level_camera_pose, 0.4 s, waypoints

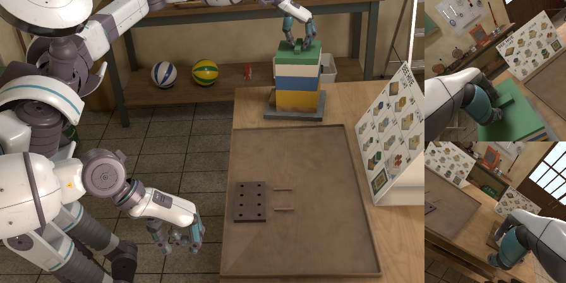R -149 773 732, -1 100 0, 100 1 -9, 21, tips 21 29 153, 23 86 155, 9 55 93. L 242 780 1706, 1 100 -1, -97 1 24, 19, tips 22 -37 153, 31 -76 155, 6 -77 154. Base. Camera 1054, -6 57 82, 99 10 0
R463693433499600500600501491021t500500500i500500500m500500500 L560695676501600499403501524019t500500500i500500500m500500500 B500500500

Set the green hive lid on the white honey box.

L560695677501600499403501524030t500506500i500492499m500493500
